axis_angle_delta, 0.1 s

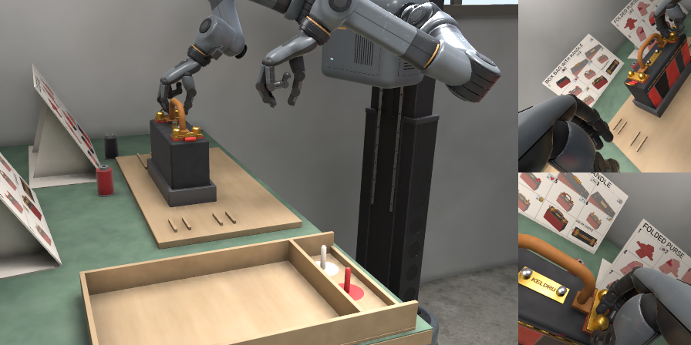R 621 -137 194, -2 -1 -100, 89 -46 -1, 18, tips 17 29 123, 25 66 125, 6 63 124, -13 41 58. L 600 266 288, -1 1 -100, -82 57 1, 22, tips 17 -27 124, 25 -66 125, 6 -66 125, -13 -41 66. Base. Camera 1333 1164 519, -57 -76 -32, -80 60 1

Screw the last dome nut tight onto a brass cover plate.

right position: -0.1 -0.1 -0.1; rotation: 0.05 -0.01 1.00 21.5; gripper: 1.5; thumb: 0.0 0.2 0.1; index: -0.1 -0.6 0.0; middle: 0.0 -0.4 0.1; ring: 0.0 -0.1 0.9
left position: 0.0 0.0 0.0; rotation: 0.59 -0.80 0.11 0.1; gripper: 2.3; thumb: 0.0 0.0 0.0; index: 0.0 0.0 -0.1; middle: 0.0 0.0 0.0; ring: 0.0 0.0 0.0
base: 0.0 0.0 0.0
